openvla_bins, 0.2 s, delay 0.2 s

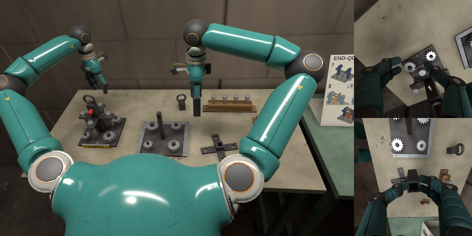R 69 -72 781, 7 69 72, 1 -72 70, 20, tips 0 -18 145, 12 19 146, -12 19 147. L -335 -131 967, 7 72 69, 77 40 -49, 48, tips 0 33 145, 12 -32 147, -12 -32 147. Base. Camera 1571, -7 -72 -70

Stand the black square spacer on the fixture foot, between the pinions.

92 122 122 129 132 131 11 128 128 128 128 128 128 128 128 128 128 128 128 128 128 128 99 128 128 128 128 128 128 128 128 128 128 128 128
